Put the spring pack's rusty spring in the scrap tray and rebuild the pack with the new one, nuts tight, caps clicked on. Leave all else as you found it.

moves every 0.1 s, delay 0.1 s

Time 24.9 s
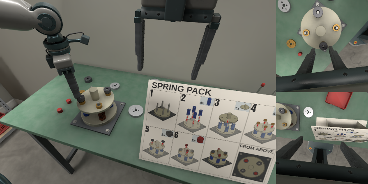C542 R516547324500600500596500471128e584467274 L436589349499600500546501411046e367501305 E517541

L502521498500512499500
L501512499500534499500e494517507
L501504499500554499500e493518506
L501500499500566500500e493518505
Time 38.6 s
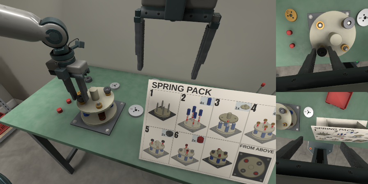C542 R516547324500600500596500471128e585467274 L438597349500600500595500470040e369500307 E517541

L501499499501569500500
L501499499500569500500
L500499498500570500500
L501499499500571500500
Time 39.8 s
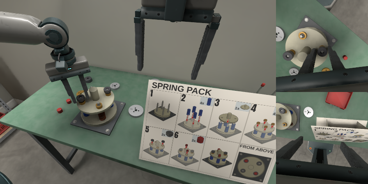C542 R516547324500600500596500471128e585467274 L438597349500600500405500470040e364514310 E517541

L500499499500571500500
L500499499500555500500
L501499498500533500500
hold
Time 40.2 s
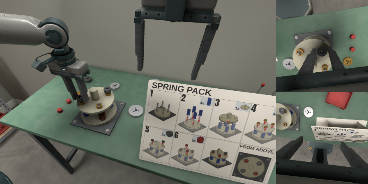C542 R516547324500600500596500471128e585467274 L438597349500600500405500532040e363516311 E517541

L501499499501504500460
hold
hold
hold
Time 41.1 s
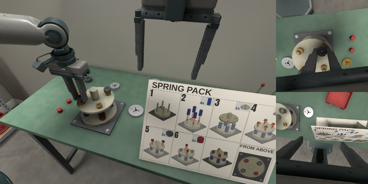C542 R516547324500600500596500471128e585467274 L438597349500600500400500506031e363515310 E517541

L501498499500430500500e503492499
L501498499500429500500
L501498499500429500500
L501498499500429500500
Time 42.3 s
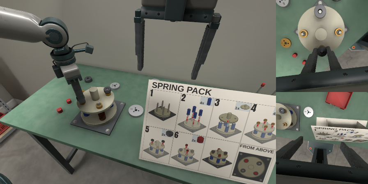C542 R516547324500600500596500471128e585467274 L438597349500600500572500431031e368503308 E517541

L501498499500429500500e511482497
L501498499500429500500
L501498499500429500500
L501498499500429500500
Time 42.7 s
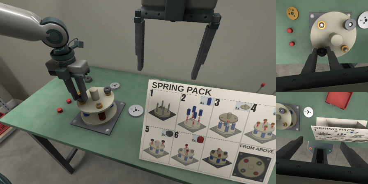C542 R516547324500600500596500471128e585467274 L438597349500600500600500495031e371498306 E517541

L501498499500428500500
L501498499500428500500
L501498499500429500500e521475497
L501498499500430500500
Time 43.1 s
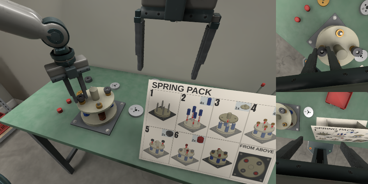C542 R516547324500600500596500471128e585467274 L438597349500600500564500577031e378487304 E517541

L501498499500445500500
L501498499500467500500
hold
hold
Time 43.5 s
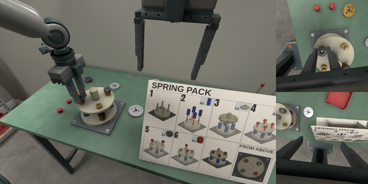C542 R516547324500600500596500471128e584467274 L438597349500600500521500598031e383482303 E517541

hold
L501498499500500500500
L501498499500500500515
L501498499500500500509
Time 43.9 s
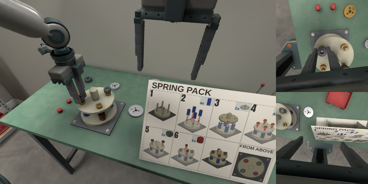C542 R516547324500600500596500471128e585467274 L438597349500600500520500598046e383482303 E517541

hold
hold
L500500498500506500500e492510504
L500499498500525500500e479525506
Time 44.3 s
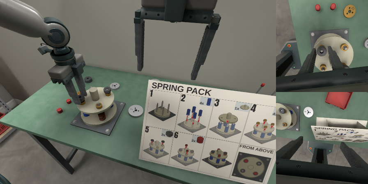C542 R516547324500600500596500471128e584467274 L438597349500600500522500598040e382483303 E517541

L501499498500546500500
L500499499500560500500
L500499499500565500500
L501499499500566500500
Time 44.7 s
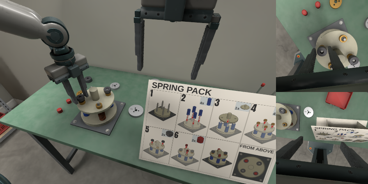C542 R516547324500600500596500471128e585467274 L438597349500600500565500576040e376490305 E517541

L501499499500567500500
L501499499500567500500
L501499499501567500500
L500499499501567500500e490521506
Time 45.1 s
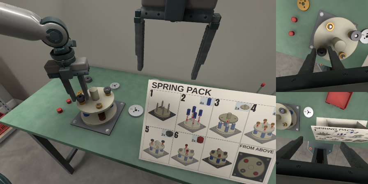C542 R516547324500600500596500471128e585467274 L438597349500600500600500500040e370499307 E517541

L501499498501567500500
L500499498500566501500
L500499498500566501500
L501499499500566500500
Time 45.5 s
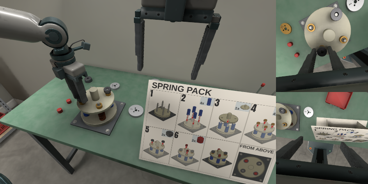C542 R516547324500600500596500471128e585467274 L438597349500600500579500438040e367504308 E517541

L501499499500567500500
L501499499500567500500
L500499499501567500500
L501499499500567500500
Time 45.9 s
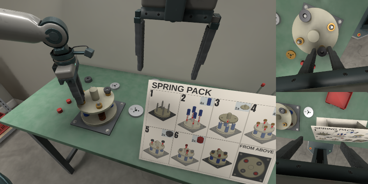C542 R516547324500600500596500471128e585467274 L438597349500600500504500400040e365509309 E517541

L501499499500567500500
L501499498500567500500
L501499499501567500500
L500499498501567500500e496513503
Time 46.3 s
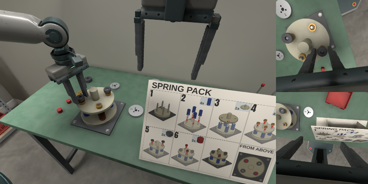C542 R516547324500600500596500471128e585467274 L438597349500600500434500425040e364512310 E517541

L500499499501566500500
L500499498500566500500
L501499499500560500500
L501499499500542500500
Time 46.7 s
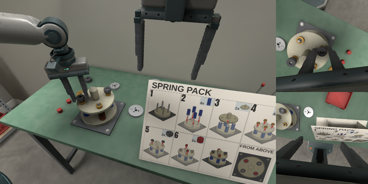C542 R516547324500600500596500471128e585467274 L438597348500600500400500491040e363515310 E517541

hold
hold
L500499499500501500460
hold
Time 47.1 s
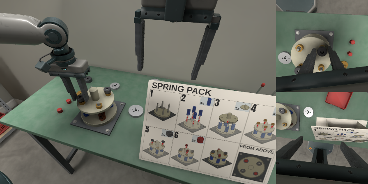C542 R516547324500600500596500471128e585467274 L438597349500600500400500510040e363516310 E517541

hold
hold
L501499498500494500500
L501499498500474500500e501500501
L501498498500454500500
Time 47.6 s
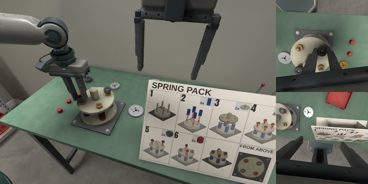C542 R516547324500600500596500471128e585467274 L438597349500600500400500508030e363516310 E517541

L501498498500440500500
L501498498500435500500
L501498498500434500500e504491499
L501498498500433500500
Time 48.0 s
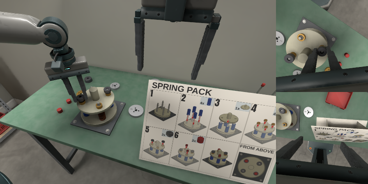C542 R516547324500600500596500471128e585467274 L438597349500600500417500444030e364513309 E517541

L501498498500433500500
L501498498500433500500e505489499
L501498499500433500500
L501498499500433500500
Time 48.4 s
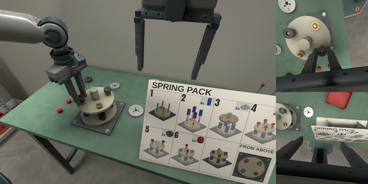C542 R516547324500600500596500471128e585467274 L438597348500600500470500405030e365510309 E517541

L501497499500433500500
L501497499500433500500e507487498
L501497499500433500500
L501497499500433500500
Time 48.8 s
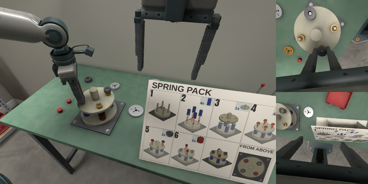C542 R516547324500600500596500471128e585467274 L438597349500600500545500411030e367505308 E517541

L501497499500434500500
L501497499500434500500
L501497499500433500500e510482497
L501497499500433500500
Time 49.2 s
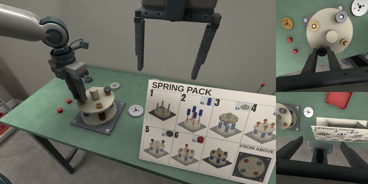C542 R516547324500600500596500471128e585467274 L438597349500600500597500475030e371498306 E517541

L501497499500433500500
L501496499500433500500
L501496499500433500500
L501496499501433500500
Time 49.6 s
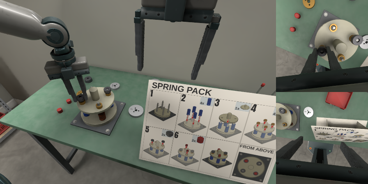C542 R516547324500600500596500471128e585467274 L438597348500600500587500550030e376491305 E517541

L501496499501433500500
L501496499501440500500
L501497499500459500500
L500498499500479500500
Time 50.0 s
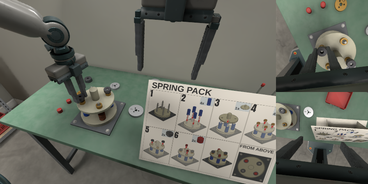C542 R516547324500600500596500471128e585467274 L438596349500600500531500595030e382482303 E517541

L500499499
hold
hold
L501488498e491506498
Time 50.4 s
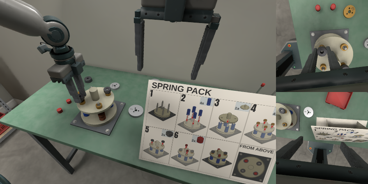C542 R516547324500600500596500471128e584467274 L438596349500600500520500598030e383482303 E517541

L498478499e483511494
L486475506e475515490
L472482514e473518490
L459501521
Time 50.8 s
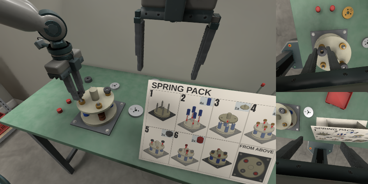C542 R516547324500600500596500471128e584467274 L435590350500600500521500598030e376486299 E517541

L454520524
L456539523
L464551519
L475558512
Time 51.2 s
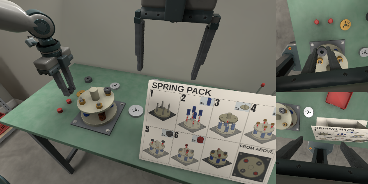C542 R516547324500600500596500471128e585467274 L421597358501600499521500598030e368496301 E517541

L485559506
L493554502
L498547500
L500538499
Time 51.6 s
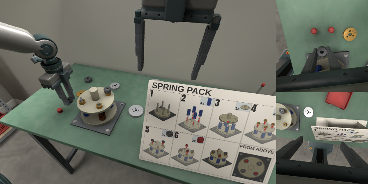C542 R516547324500600500596500471128e585467274 L416615360500600500520500598030e367502306 E517541

L501529499
L501520498
L501513498
hold
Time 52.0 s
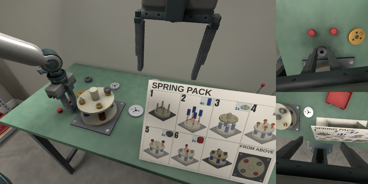C542 R516547324500600500596500471128e585467274 L416626360500600500521500598030e369507311 E517541

L500502499
hold
hold
L500499499500500500514
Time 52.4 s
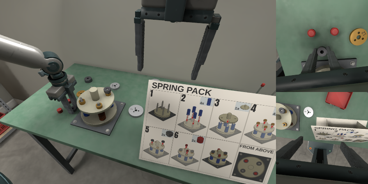C542 R516547324500600500596500471128e585467274 L416628360500600500521500598030e369508312 E517541

L500499499500500500511
hold
L501499499
L501493499
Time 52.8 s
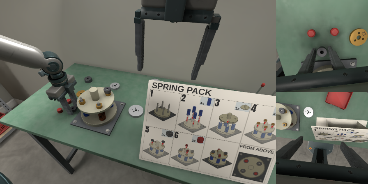C542 R516547324500600500596500471128e585467274 L415628360500600500521500598041e369508312 E517541

L501484499
L501469499
L500456498
L503445498
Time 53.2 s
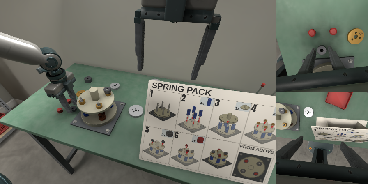C542 R516547324500600500596500471128e585467274 L416620360500600500521500598041e368505308 E517541

L507438499
L514440499500503500500
L520448500500510500500
L527459499500516500500
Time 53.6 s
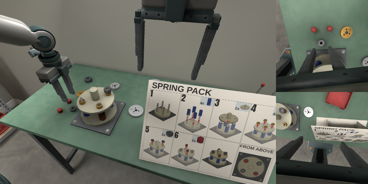C542 R516547324500600500596500471128e585467274 L418603361500600500522499598041e368499303 E517541

L532468500500520501500
L535474500500522500500
L537477500500523500500
L538479500500523500503
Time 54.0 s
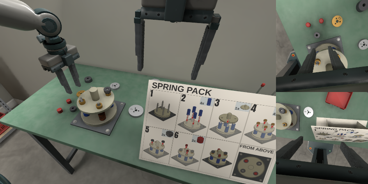C542 R516547324500600500596500471128e585467274 L428593361500600500543500590041e373493304 E517541

L539479500500522500500
L539479500500522500500
L539479500500522500500
L539479500500523499500
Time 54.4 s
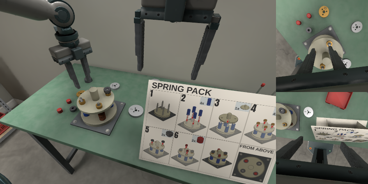C542 R516547324500600500596500471128e584467274 L442585362499600500567500574044e382488309 E517541

L539479500500523499500e518501518
L539482499500523499500e517507521
L539487500500522500500e522504521
L536502500500518500500e527499520
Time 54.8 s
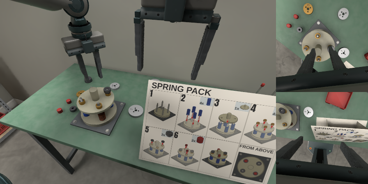C542 R516547324500600500596500471128e584467274 L455579362500600500584500554044e388488315 E517541

L530522500500512500500e528501521
L521537499
L511543499
L504538499
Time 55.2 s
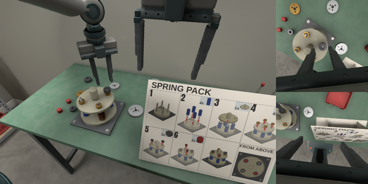C542 R516547324500600500596500471128e584467274 L463588362499600500590501544044e396488321 E517541

L501531499
L500521498500512499500
L501512498500534500500
L501504498500554500500
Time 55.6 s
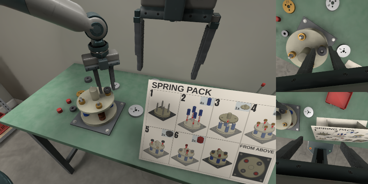C542 R516547324500600500596500471128e584467274 L463597362500600500594500533044e396492325 E517541

L501500499500566500500
L500499499500570500500
L500499499500572500500e487523508
L500499499500572500500
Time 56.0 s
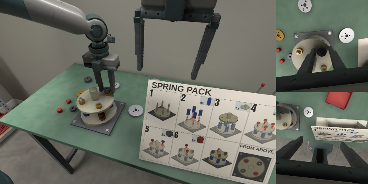C542 R516547324500600500596500471128e584467274 L463598362500600500590500457044e392499327 E517541

L501499499500572500500
L501499499500572500500
L501498499501572500500e493519507
L500499498501572500500
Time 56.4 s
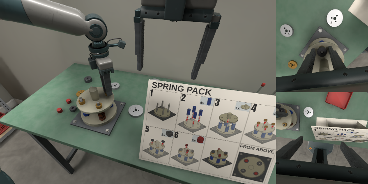C542 R516547324500600500596500471128e584467274 L463598362500600500530500405044e389505329 E517541

L500499498500572500500
L501499499500572500500
L501499499500571500500e495515505
L501499499500571500500
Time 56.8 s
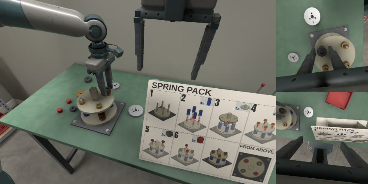C542 R516547324500600500596500471128e584467274 L463598362500600500459500409044e387509330 E517541

L500499499500572500500
L500499499500572500500e497514505
L501499499500572500500
L501499498500572500500
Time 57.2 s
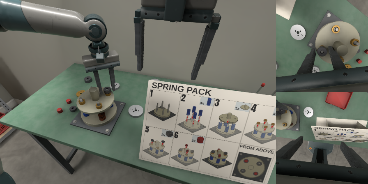C542 R516547324500600500596500471128e584467274 L463598362500600500405500468044e386513331 E517541

L501499498501572500500e498513504
L501499498500559500500
L500499499500537500500
L500499499500517500500
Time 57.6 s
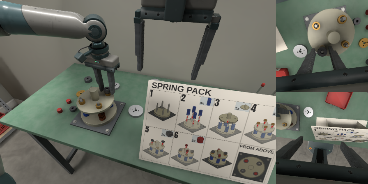C542 R516547324500600500596500471128e584467274 L463598362500600500411500545044e385517332 E517541

hold
hold
hold
L501498499500499500493
L501498500500499500460e502496500
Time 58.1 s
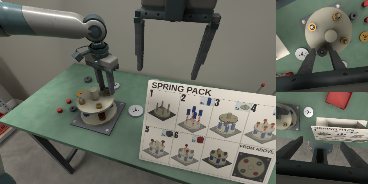C542 R516547324500600500596500471128e584467274 L463598362500600500413500550044e385518332 E517541

L501498500500500500460e503495500
L501498500500500500490
L501498500500500500490
L501498500500500500490
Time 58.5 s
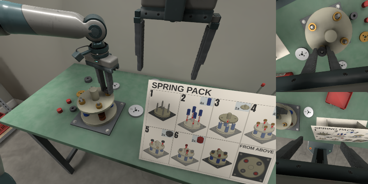C542 R516547324500600500596500471128e584467274 L463598363500600500413500549030e385516332 E517541

hold
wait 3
L501498499500477500500e505485497
L501498499500455500500
L501498500500436500500
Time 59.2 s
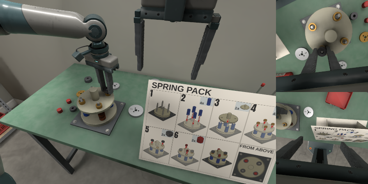C542 R516547324500600500596500471128e584467274 L463598362500600500411500546030e385515332 E517541

L501498500500430500500
L501498500500429500500
L501498500500429500500e507486496
L501498500500429500500
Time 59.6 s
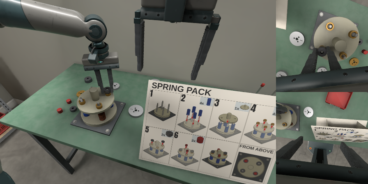C542 R516547324500600500596500471128e584467274 L463598363500600500407500463030e388507330 E517541

L501498500500429500500e506489497
L501498500500429500500e504491498
L501498500500430500500
L501498499500430500500
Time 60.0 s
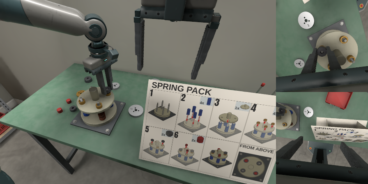C542 R516547324500600500596500471128e584467274 L463598363500600500463500407030e390503328 E517541

L501498499500430500500e510485497
L501498499500429500500
L501498499500429500500
L501498499500429500500
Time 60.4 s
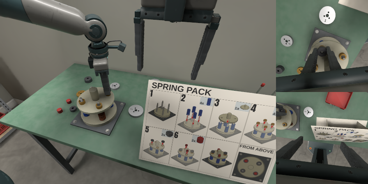C542 R516547324500600500596500471128e584467274 L463598363500600500532500405030e392499327 E517541

L501498499500429500500
L501498499500429500500
L501498499500429500500
L501498499500429500500
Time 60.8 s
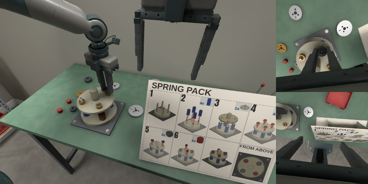C542 R516547324500600500596500471128e584467274 L463598363500600500594500467030e398490324 E517541

L501498499500428500500
L501498499500428500500e521481493
L501498499500429500500e514489496
L501498499500429500500e506496499
